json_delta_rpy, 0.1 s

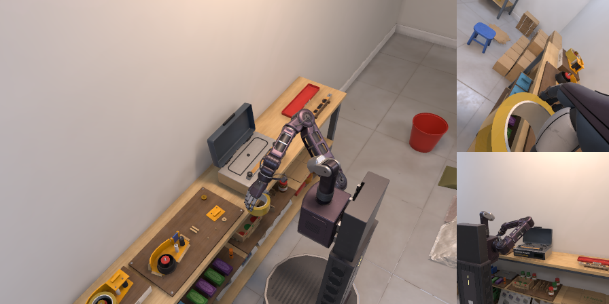R 311 75 944, 0 -1 -100, 16 99 -1, 81, tips 14 -22 98, 18 93 101, 4 94 103, -10 90 102, -23 87 86. Base. Camera -240 1022 2390, 42 -56 -72, -82 -57 -3

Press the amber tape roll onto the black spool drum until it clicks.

{"base": {"forward": 0.9, "left": 32.1, "turn_left": 0.0}}
